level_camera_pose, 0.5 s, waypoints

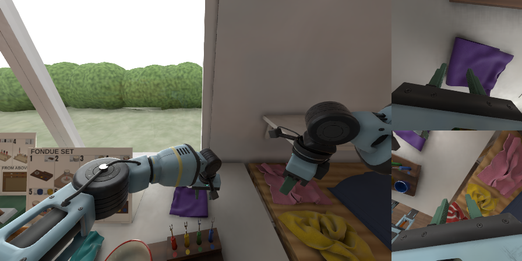R 267 319 259, 0 99 10, 70 -7 71, 40. L 35 529 367, -6 100 3, -100 -6 0, 48. Base. Head 0 29. Camera 577, 0 48 88, 100 0 0
R567580315500599510570493571040 L509632342494600503400494500048 B500500500 E500500

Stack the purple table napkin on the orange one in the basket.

L509642342494600503400494500048 E501500
